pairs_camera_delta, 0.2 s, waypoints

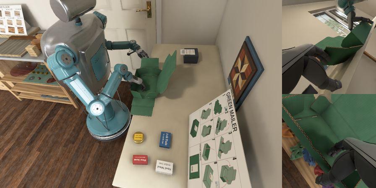R -32 -37 1108, -5 67 74, 100 0 7, 69, tips 15 4 124, 21 86 125, 4 91 124. L 42 -284 1294, 56 83 7, -19 4 98, 64, tips 15 -7 124, 21 -86 125, 4 -86 125. Base. Camera 1561, -10 -66 -74

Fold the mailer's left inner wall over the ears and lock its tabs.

R: position x=-2 y=+7 z=+5 rotation rx=-0.3 ry=-1.2 rz=+1.2 grip=+2 thumb thumb_x=-1 thumb_y=+1 thumb_z=+0 index index_x=+0 index_y=+6 index_z=+0 middle middle_x=+0 middle_y=+0 middle_z=+1 | L: position x=+16 y=-6 z=-37 rotation rx=+5.0 ry=+4.3 rz=-0.6 grip=+1 thumb thumb_x=+0 thumb_y=+0 thumb_z=+0 index index_x=+0 index_y=-1 index_z=+0 middle middle_x=+0 middle_y=-1 middle_z=+0 | base forward=+0 left=+0 turn_left=+0.0
